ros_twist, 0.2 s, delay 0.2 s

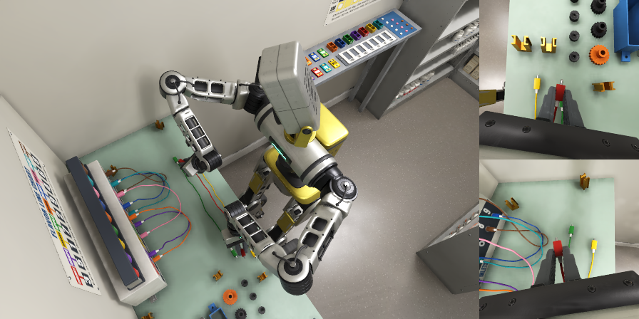R 357 -243 144, 24 -60 -76, -94 -34 -4, 14. L 352 157 89, 9 41 -91, 98 -20 1, 14. Base. Camera 561 346 1277, -31 -37 -88, -83 56 5

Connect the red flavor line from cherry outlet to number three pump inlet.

right_twist: {linear: {x: 0.075, y: 0.058, z: 0.047}, angular: {x: 0.03, y: -0.04, z: 0.64}}
right_gripper: {position: 0.000}
left_twist: {linear: {x: 0.043, y: -0.051, z: 0.119}, angular: {x: -0.02, y: -0.01, z: -0.73}}
left_gripper: {position: 0.000}
cmd_vel: {linear: {x: 0.000, y: 0.000}, angular: {z: 0.00}}
